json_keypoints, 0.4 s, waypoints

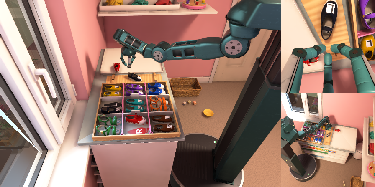R 628 -227 123, 10 -7 -99, 54 84 0, 14, tips 0 -15 153, 13 8 152, -13 8 152. Base. Camera 280 766 758, 19 -74 -65, -97 -25 -1
{"arm": {"points": [615.7, -218.5, 242.5, 618.8, -241.0, 123.4, 637.0, -212.4, 123.3], "thumb": [0.0, -15.3, 152.8], "index": [13.3, 7.7, 152.2], "middle": [-13.1, 7.6, 152.2]}, "base": [0.0, 0.0, 0.000]}

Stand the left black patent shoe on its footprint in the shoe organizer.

{"arm": {"points": [611.8, -216.0, 187.9, 617.3, -237.9, 68.8, 632.4, -207.7, 68.7], "thumb": [0.0, -15.2, 152.8], "index": [13.6, 7.5, 152.6], "middle": [-12.9, 7.6, 153.0]}}
